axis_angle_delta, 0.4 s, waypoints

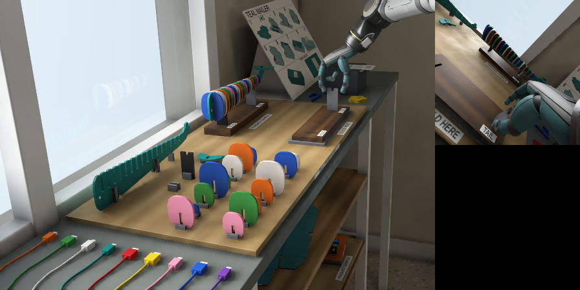R 486 -370 91, -1 9 -100, 100 -1 -1, 22, tips 12 15 104, 13 63 105, 5 36 63. Base. Camera 131 1017 457, 42 -84 -34, -90 -43 -6

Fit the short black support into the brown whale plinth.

position: 5.9 15.7 2.1; rotation: 0.54 0.82 0.20 0.1; gripper: 2.3; thumb: 0.0 0.0 0.0; index: 0.0 0.0 0.0; middle: 0.0 0.0 0.0
base: 0.0 0.0 0.0
